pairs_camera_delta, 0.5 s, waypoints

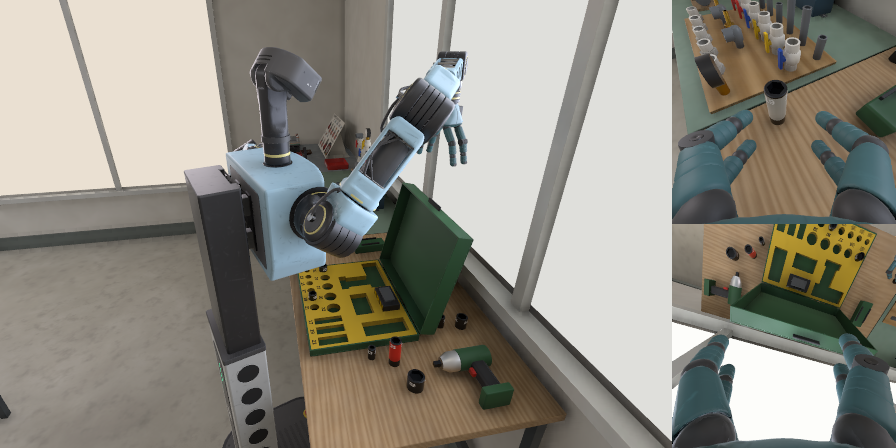R 285 -190 990, 1 89 45, -48 -39 79, 112, tips 19 -66 131, 19 66 131, -19 66 131, -19 -66 131. L -81 48 1546, 27 22 94, 95 13 -30, 64, tips 18 40 130, 19 -40 131, -19 -40 131, -19 40 131. Base. Camera 812, -1 -89 -45

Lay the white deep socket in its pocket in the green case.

R: position x=+1 y=+0 z=+0 rotation rx=+0.1 ry=+0.0 rz=+0.0 | L: position x=-6 y=+4 z=+9 rotation rx=+1.3 ry=+0.1 rz=+0.3 grip=+1 thumb thumb_x=+0 thumb_y=+0 thumb_z=+0 index index_x=+0 index_y=-1 index_z=+0 middle middle_x=+0 middle_y=+0 middle_z=+0 ring ring_x=+0 ring_y=+0 ring_z=+0 | base forward=+0 left=+0 turn_left=+0.0
